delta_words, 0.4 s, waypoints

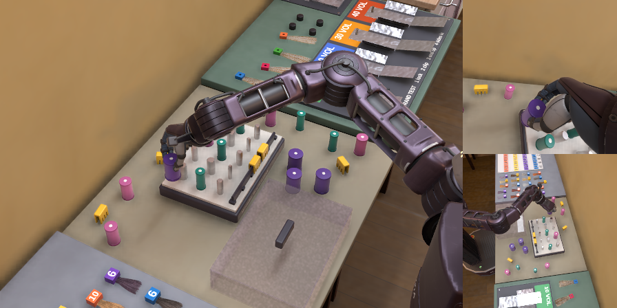R -131 913 910, -23 97 -12, -46 0 89, 29, tips 13 18 104, 20 60 105, 5 59 105, -8 34 49, -18 34 44. Base. Camera 1049, 0 70 71, 100 1 0

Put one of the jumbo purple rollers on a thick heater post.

R right 18 up 10 away 40 cw 3 close 14t500514497i499492498m500493498r500500500l500500500 B500500500
